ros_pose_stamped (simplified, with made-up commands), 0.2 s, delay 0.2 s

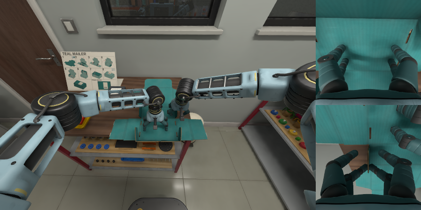R 545 -106 814, 32 0 -95, 0 100 0, 44, tips 19 -30 131, 19 30 131, -19 7 128, -19 -7 128. L 479 13 765, 0 0 -100, -1 100 0, 100, tips 19 58 131, 19 -58 131, -19 -58 131, -19 58 131. Base. Head 0 46. Camera 132 0 1293, 70 0 -72, 0 -100 0
right_pose: {position: {x: 0.5455, y: -0.1056, z: 0.8141}, orientation: {x: 0.000, y: 0.987, z: 0.000, w: 0.164}}
right_gripper: {position: 0.0435}
right_thumb: {thumb_x: 0.0186, thumb_y: -0.0299, thumb_z: 0.1310}
right_index: {index_x: 0.0186, index_y: 0.0298, index_z: 0.1313}
right_middle: {middle_x: -0.0186, middle_y: 0.0073, middle_z: 0.1277}
right_ring: {ring_x: -0.0186, ring_y: -0.0069, ring_z: 0.1276}
left_pose: {position: {x: 0.4791, y: 0.0131, z: 0.7651}, orientation: {x: -0.004, y: 1.000, z: 0.000, w: 0.001}}
left_gripper: {position: 0.1002}
left_thumb: {thumb_x: 0.0187, thumb_y: 0.0583, thumb_z: 0.1311}
left_index: {index_x: 0.0186, index_y: -0.0581, index_z: 0.1310}
left_middle: {middle_x: -0.0186, middle_y: -0.0581, middle_z: 0.1311}
left_ring: {ring_x: -0.0186, ring_y: 0.0581, ring_z: 0.1310}
base: {forward: 0.0000, left: 0.0000, turn_left: 0.000}
head: {pan: 0.002, tilt: 0.801}

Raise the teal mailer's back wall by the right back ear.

right_pose: {position: {x: 0.5180, y: -0.1036, z: 0.8163}, orientation: {x: 0.001, y: 0.995, z: 0.000, w: 0.100}}
right_thumb: {thumb_x: 0.0186, thumb_y: -0.0296, thumb_z: 0.1311}
right_index: {index_x: 0.0186, index_y: 0.0302, index_z: 0.1313}
right_middle: {middle_x: -0.0186, middle_y: -0.0028, middle_z: 0.1228}
right_ring: {ring_x: -0.0186, ring_y: 0.0032, ring_z: 0.1226}
left_pose: {position: {x: 0.4790, y: 0.0135, z: 0.7545}, orientation: {x: -0.004, y: 1.000, z: 0.000, w: 0.000}}
left_gripper: {position: 0.0987}
left_thumb: {thumb_x: 0.0177, thumb_y: 0.0563, thumb_z: 0.1321}
left_index: {index_x: 0.0186, index_y: -0.0581, index_z: 0.1305}
left_middle: {middle_x: -0.0186, middle_y: -0.0581, middle_z: 0.1307}
left_ring: {ring_x: -0.0186, ring_y: 0.0563, ring_z: 0.1313}
base: {forward: -0.0001, left: 0.0000, turn_left: 0.000}
